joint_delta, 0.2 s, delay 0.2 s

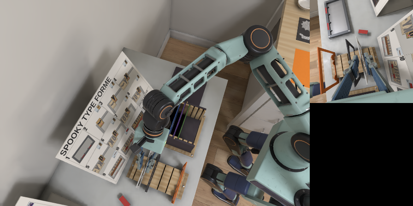R joints 25 71 91 101 124 -62 -32, 439 352 117, -12 47 -87, 97 24 0, 20. Torso joints 253. Base. Camera 343 408 892, 24 -32 -91, -82 -58 -1

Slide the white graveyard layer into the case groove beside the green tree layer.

R500500500500500500500480 B500500500
